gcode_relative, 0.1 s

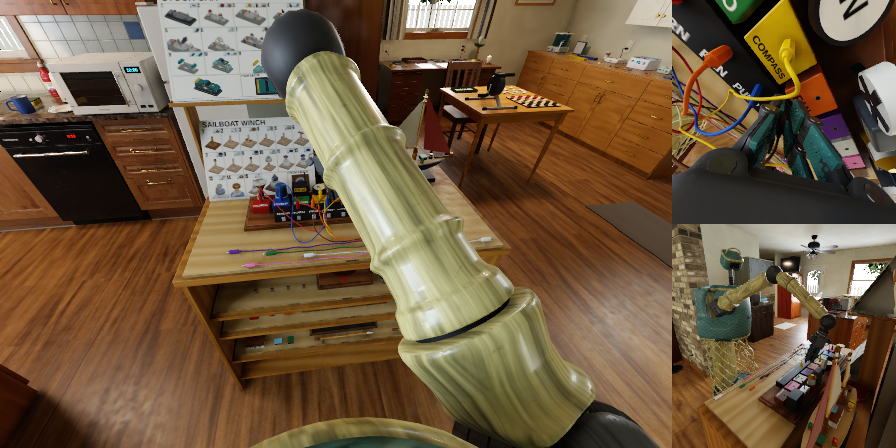R 822 -442 95, -33 -11 -94, 31 -95 0, 11. Base. Head -29 39. Camera 124 -42 620, 67 -38 -64, -49 -87 0

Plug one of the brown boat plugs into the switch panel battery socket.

G91 G1 X0.0 Y-0.2 Z-1.3 A0.0 B0.0 C0.0 S5.5
